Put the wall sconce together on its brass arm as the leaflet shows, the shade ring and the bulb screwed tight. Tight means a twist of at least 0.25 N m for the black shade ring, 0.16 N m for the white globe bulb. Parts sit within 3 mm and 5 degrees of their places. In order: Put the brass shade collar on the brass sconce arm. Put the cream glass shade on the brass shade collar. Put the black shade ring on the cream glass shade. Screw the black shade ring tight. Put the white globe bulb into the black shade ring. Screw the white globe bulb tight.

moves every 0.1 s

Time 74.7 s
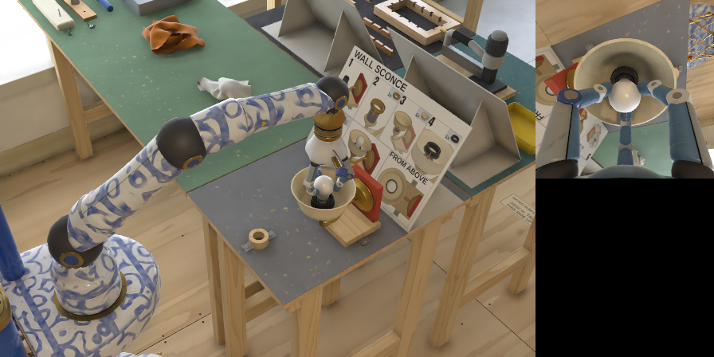C543 R532771536500600500405500532038t500473646i524514646m477515646e462707496

R500499500500554499500i485491494
R500499500500554500500
R500499500500553500500
R500499500500554500500
R500499500500554500500
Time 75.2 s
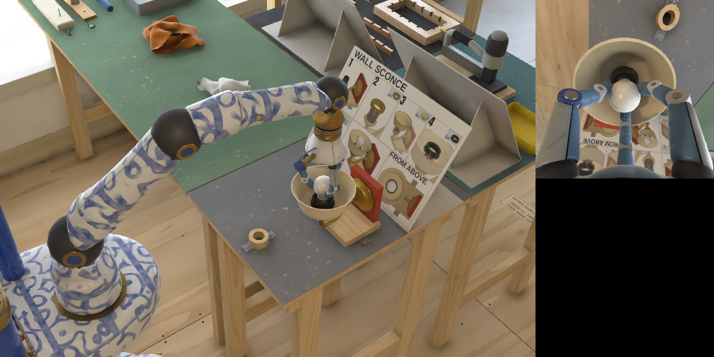C543 R532772536500600500480500598038t500473646i523514646m477515646e459705500

R500499500500554500500
R499499500500554500500
R499499500500553500500
R499499500500553500500
R499499500500554500500
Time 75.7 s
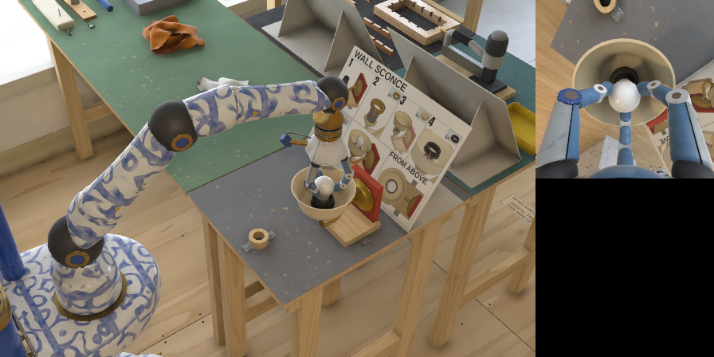C543 R532772536500600500574500567038t500473646i523514646m477515646e457704505

R499499501500554500500
R499499501500554500500
R499499501500554500500
R499499501500553500500e498501505
R499499501500553500500i487490494m514489493
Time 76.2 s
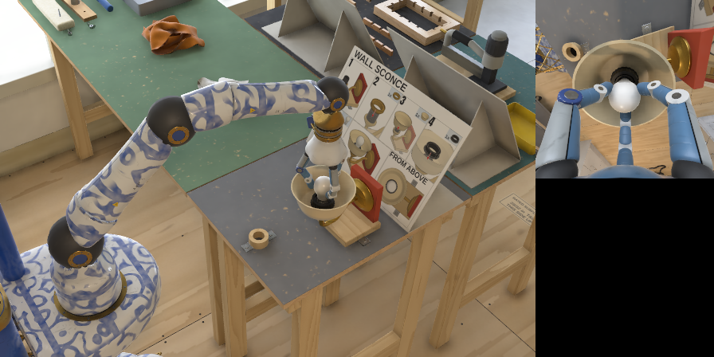C543 R532772536500600500595500470038t500473646i523514646m477515646e456704509

R500499501500554500500
R500499501500554500500
R499499501500554500500
R499499502500553500500
R500499502500553500500
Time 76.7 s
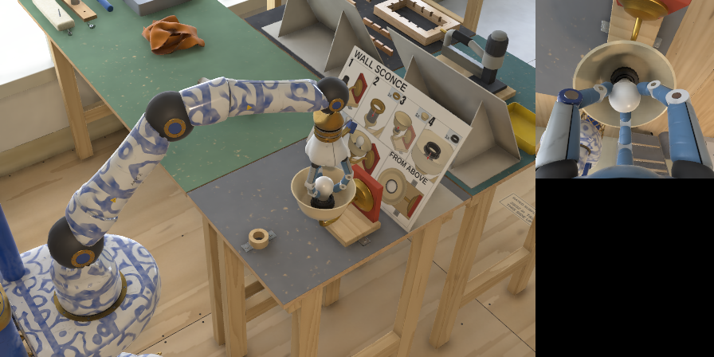C543 R532772536500600500523500403038t500473646i523514646m477515646e455705513

R500499502500554500500
R500499501500554500500
R500499501500553500500
R500499501500553500500
R500499501500552500500
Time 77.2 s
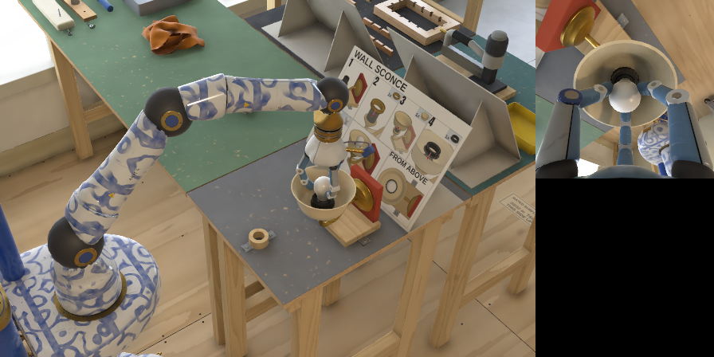C543 R532772536499600500428500430038t500474646i523514646m477515646e454706518

R500498501500541500500
R500498501500528500500
R500499501500523499500
R500500501500522500500e497504514
R500500500500521500500e496514530
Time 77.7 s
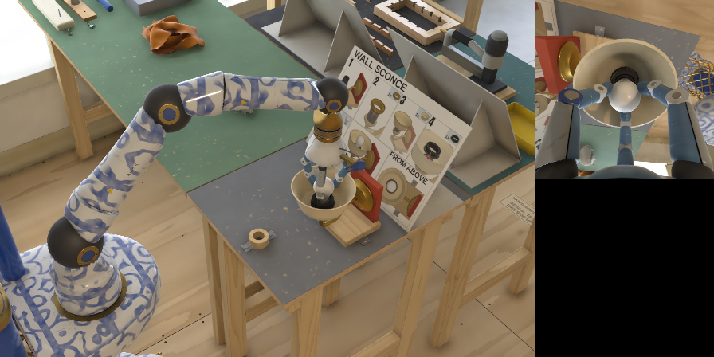C543 R532772536499600500403499477038t500473647i524514646m477515646e453707522

R500499501500517500500t499512495i488491495m511489495e496520535
R500498502500512500500t499513495i486490494m513488494e498520529
R500498501500506500500t499514494
Rt499514494
Rt499514494
hold
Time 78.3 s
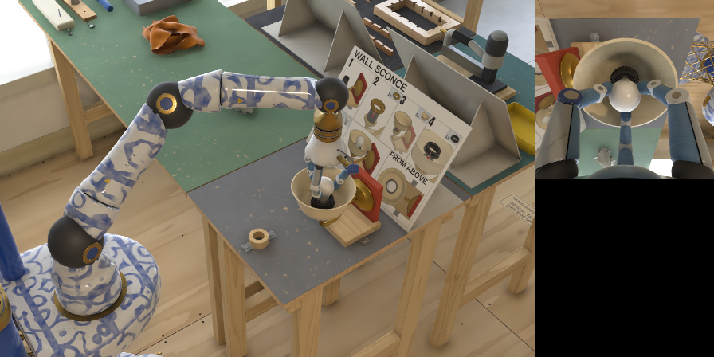C543 R532772536499600500400499493039t500473646i524513646m478515646e452714534

Rt500509496i490494496m508492496
R500498501t500502499i498498499m502498499
R500497501t500499500i501500500m499500500
R500497501500498499500t500499500i501501500m499501500
R500498500500490499500t500499500i501501500m498501500
R499499498500469500500t500498500m497501500
R499500498500451501500t500495500i503502500m495502500e500496494
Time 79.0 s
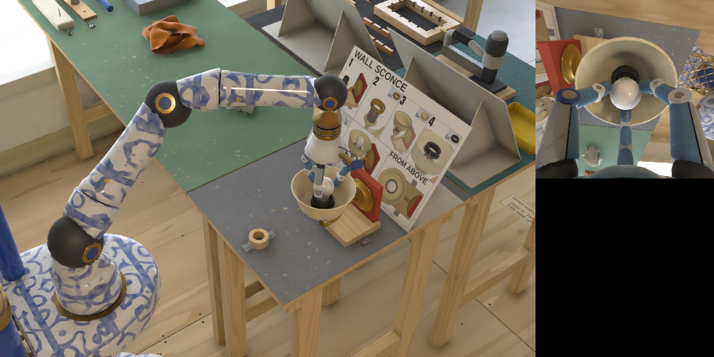C543 R532771536500600500404500471045t500470647i527516647m476516646e451712533

R499500499500444500500t500495500i504502500m495501500
R500500500500443500500t500496500i503502500
R500499499500443500500t500499500i501500500
R500500499500444500500m499500500
R500500500500443500500
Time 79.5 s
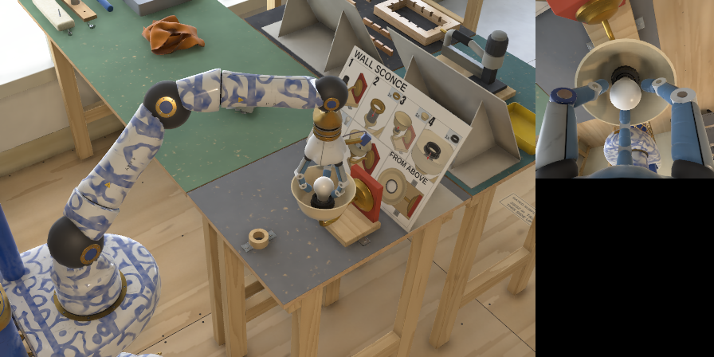C543 R532772536499600500482500402053t500465647i531517647m471517647e451709528

R500499500500443500500
R500500500500443500500
R500500500500443500500
R500499500500443500500
R500499500500444500500
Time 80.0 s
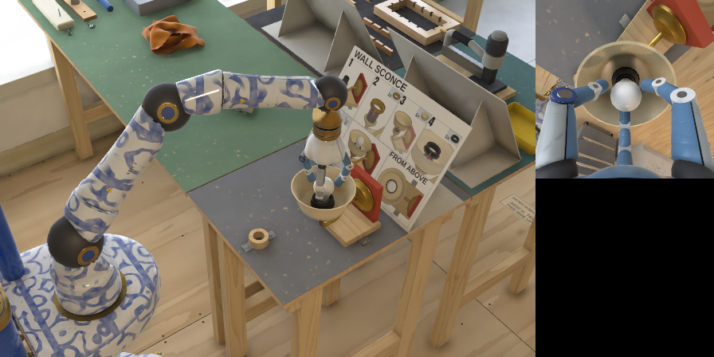C543 R532772536500600500580500439053t500465647i530517647m471517647e452706522

R500500500500444500500e501498494
R501500500500443500500
R500500500500443500500
R500500499500443500500
R500499500500443500500
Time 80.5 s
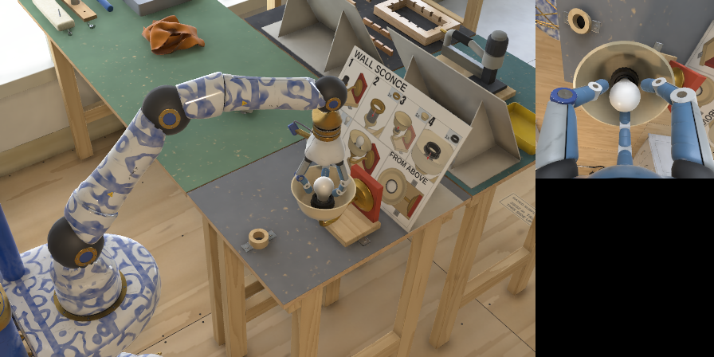C543 R532772536501600500590499543053t500465647i530517647m471517647e453705517

R500500501499443500500
R500500500499443500500
R500500500500444501500
R500499500500444501500
R500500500500443500500
